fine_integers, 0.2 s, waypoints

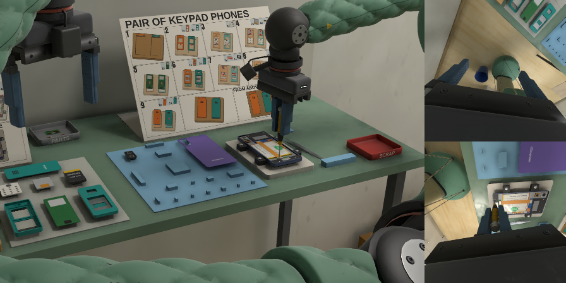R 538 -221 105, 0 -2 -100, 98 -22 0, 15. L 550 328 302, 0 0 -100, 0 -100 0, 110. Camera -111 798 604, 58 -71 -41, -77 -64 3
53790,-22146,10451,24475,19538,-204,1471,54964,32837,30183,-31414,-13,30,11000

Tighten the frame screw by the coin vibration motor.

53744,-22233,10623,24105,19941,-98,25,54997,32812,30160,-31406,-11,16,11000
